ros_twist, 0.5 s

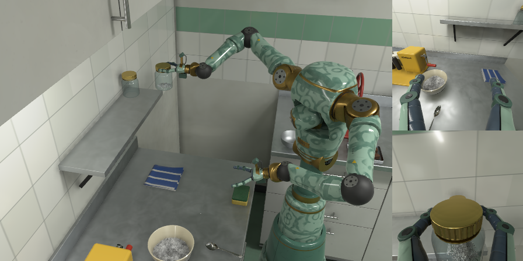R 372 -541 498, 70 -72 0, -72 -70 0, 55, tips 0 -35 96, 0 31 96. L 379 -11 291, 74 -63 -25, -65 -76 0, 83, tips 0 49 97, 0 -49 96. Camera 991 763 1118, -43 -72 -55, -86 52 -1

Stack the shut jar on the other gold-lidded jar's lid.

right_twist: {linear: {x: 0.084, y: -0.080, z: 0.112}, angular: {x: 0.00, y: 0.00, z: 0.00}}
right_gripper: {position: 0.040}
right_thumb: {thumb_x: 0.000, thumb_y: 0.000, thumb_z: 0.000}
right_index: {index_x: 0.000, index_y: 0.000, index_z: 0.000}
left_twist: {linear: {x: 0.000, y: 0.000, z: 0.000}, angular: {x: 0.00, y: 0.00, z: 0.00}}
left_gripper: {position: 0.083}
left_thumb: {thumb_x: 0.000, thumb_y: 0.000, thumb_z: 0.000}
left_index: {index_x: 0.000, index_y: 0.000, index_z: 0.000}
